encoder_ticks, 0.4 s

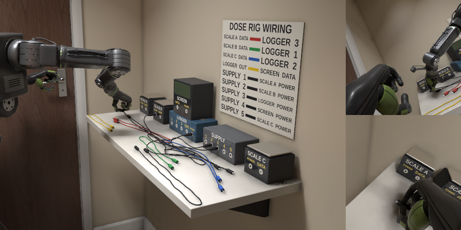R joints 81 57 -107 100 35 -62 112, 554 -336 23, 19 13 -97, 73 -68 5, 0, tips 18 36 106, 19 56 108, 6 45 63, -10 41 57, -22 41 51. L joints 3 5 -23 125 50 -44 -26, 409 -64 168, 40 -71 -59, -42 43 -80, 9, tips 18 -30 106, 17 -65 108, 6 -43 74, -10 -40 66, -22 -39 60. Torso joints 458. Base. Camera -1178 -1131 504, 93 28 -25, 29 -96 1
2972,2701,836,3182,2443,1348,3325,0,18,36,106,19,56,108,6,45,63,-10,41,57,-22,41,51,2086,2106,1784,3474,2617,1551,1753,9,18,-30,106,17,-65,108,6,-43,74,-10,-40,66,-22,-39,60,458,0,0,2048

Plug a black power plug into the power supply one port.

3002,2865,866,3328,2467,1229,3356,0,21,59,89,24,33,89,6,45,63,-10,41,57,-22,42,51,2086,2106,1784,3474,2617,1551,1753,9,18,-30,106,17,-65,107,6,-43,74,-10,-40,66,-21,-39,59,458,0,0,2048
